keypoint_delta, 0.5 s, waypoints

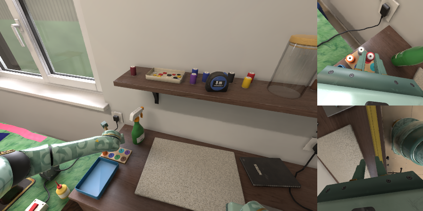R 199 541 136, 6 97 23, -29 24 -92, 29. L -243 594 531, -24 73 64, 94 0 34, 23. Base. Head 18 34. Camera 1476, 0 56 83, 100 0 0

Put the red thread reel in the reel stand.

L499509500496501498507502503 B500500500 E500501
